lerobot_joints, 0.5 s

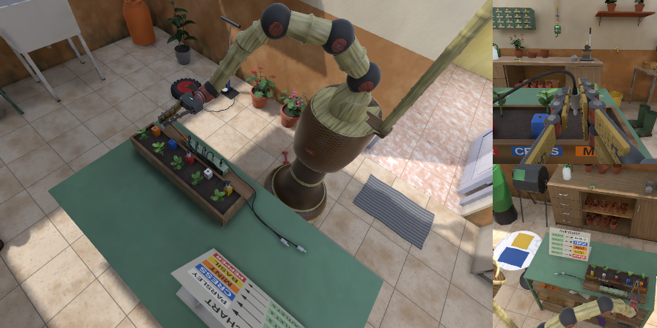R joints 49 50 24 76 120 73 22, 730 -454 182, 99 12 -1, 12 -99 6, 12. Torso joints 313. Base. Camera 985 222 920, -43 -34 -84, -73 68 9
{"j1.pos": 49.0, "j2.pos": 50.1, "j3.pos": 24.1, "j4.pos": 76.0, "j5.pos": 120.3, "j6.pos": 73.4, "j7.pos": 22.0, "grip.pos": 9, "t1.pos": 313.1, "forward.pos": 0.0, "left.pos": 0.0, "turn_left.pos": 0.0}

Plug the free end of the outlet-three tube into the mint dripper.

{"j1.pos": 49.7, "j2.pos": 56.2, "j3.pos": 20.9, "j4.pos": 68.3, "j5.pos": 119.1, "j6.pos": 70.9, "j7.pos": 26.1, "grip.pos": 0, "t1.pos": 313.2, "forward.pos": -0.1, "left.pos": 0.0, "turn_left.pos": 0.0}
